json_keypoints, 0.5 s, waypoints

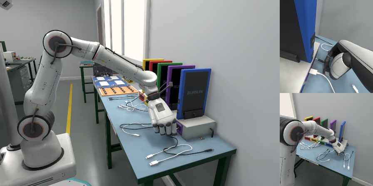R 622 -221 17, 30 5 -95, -23 -97 -12, 0, tips 21 55 155, 27 72 157, 9 65 88, -14 61 79, -32 60 72. Base. Camera 149 -748 452, 47 83 -30, 88 -48 2
{"arm": {"points": [585.9, -226.7, 131.3, 624.6, -211.3, 18.4, 620.0, -230.6, 15.9], "thumb": [21.2, 55.3, 155.5], "index": [26.8, 71.6, 156.8], "middle": [9.2, 64.6, 88.4], "ring": [-14.3, 61.3, 79.4], "little": [-31.6, 59.9, 72.1]}, "base": [0.0, 0.0, 0.000]}

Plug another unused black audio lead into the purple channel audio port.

{"arm": {"points": [584.8, -226.1, 125.5, 623.8, -211.7, 12.4, 618.6, -230.9, 10.0], "thumb": [25.3, 61.3, 152.4], "index": [27.8, 67.6, 153.8], "middle": [9.2, 62.3, 94.0], "ring": [-14.1, 59.4, 83.0], "little": [-30.6, 57.9, 75.1]}}
